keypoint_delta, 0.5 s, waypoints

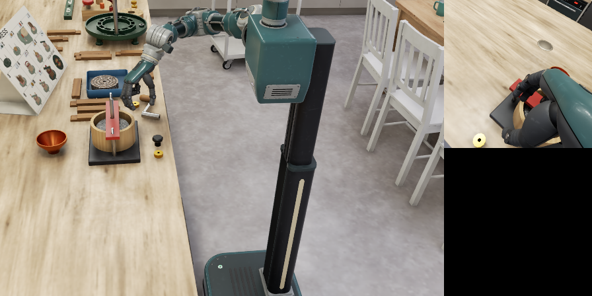R -210 855 1425, 18 94 -30, -87 1 -50, 51, tips 15 14 124, 23 80 126, 6 81 126, -10 40 66, -21 39 60. Base. Camera 1959, 3 58 81, 100 -6 0

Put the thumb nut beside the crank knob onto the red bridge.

R563608448441515564496514562t500510499i500493499m500492499r500500498l500500499 B500500500
